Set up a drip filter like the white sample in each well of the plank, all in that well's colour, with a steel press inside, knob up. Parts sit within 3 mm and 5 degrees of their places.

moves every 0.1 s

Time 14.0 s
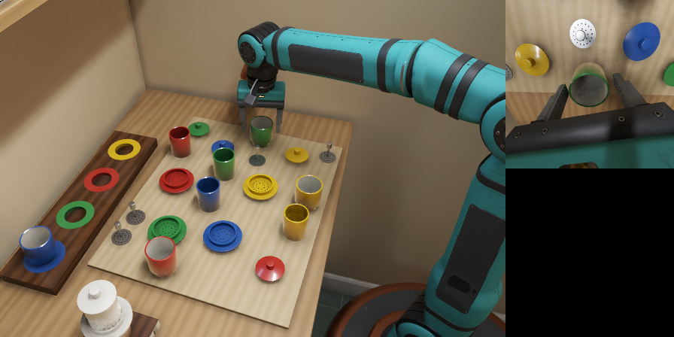C545 R503681471500600500400500506076

hold
hold
hold
R501497499
R501490499500500500493
R499479498500500500504
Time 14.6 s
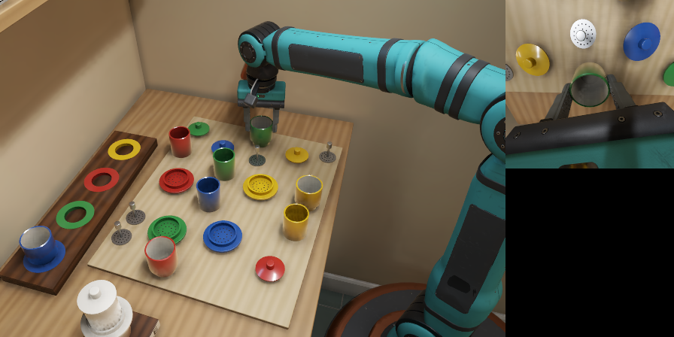C545 R503681471500600500400500506057

R493463494
R484451489
R470451480
R457460472
R448475466
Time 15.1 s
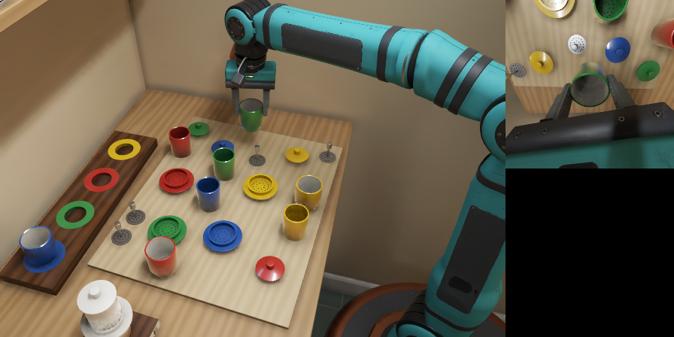C545 R495664465501600500400501506057

R443487463
R442495461
R440500461
R440502461
R440503461
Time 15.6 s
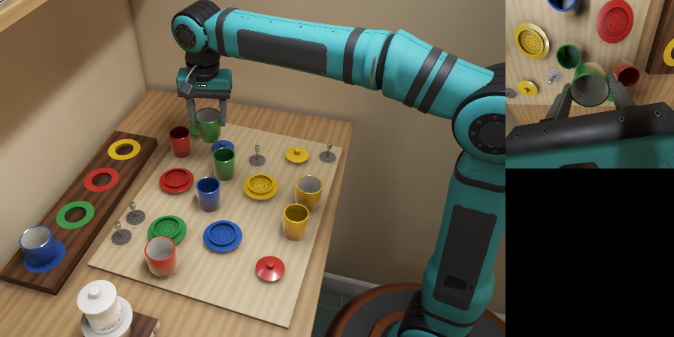C545 R470661449501600500400501506057

R441503461
R441503462
R441503462
R441503462
R441503462
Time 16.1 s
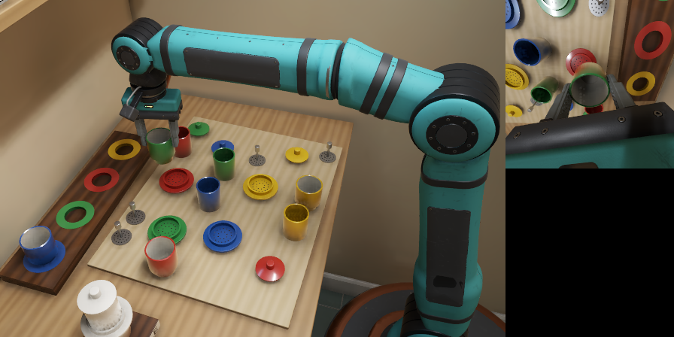C545 R445663433501600500400501506057

R441503462
R441503462
R441503462
R442504462
R443507463
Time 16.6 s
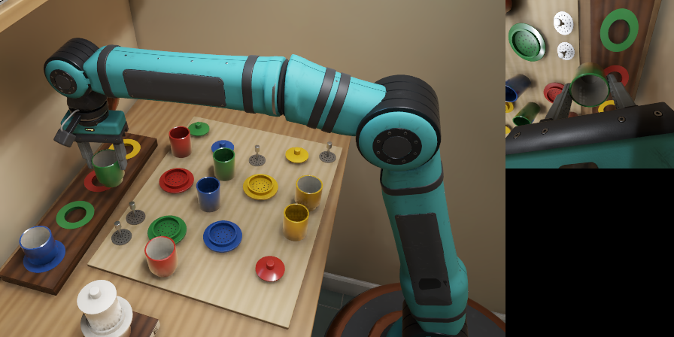C545 R420664416501600500400501506057

R448514466
R456520472
R471522481
R484520489
R495512496
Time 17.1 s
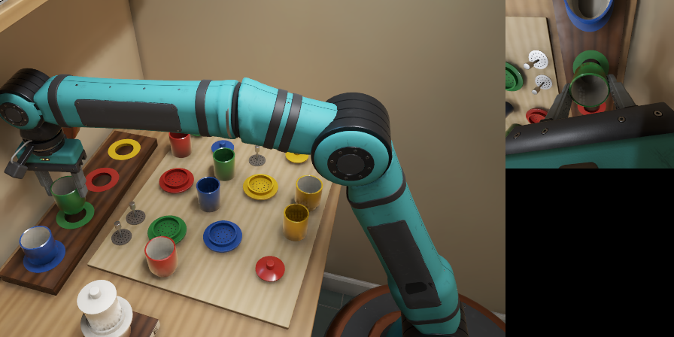C545 R402673405501600500400501506057

hold
hold
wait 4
R502498501
hold
hold
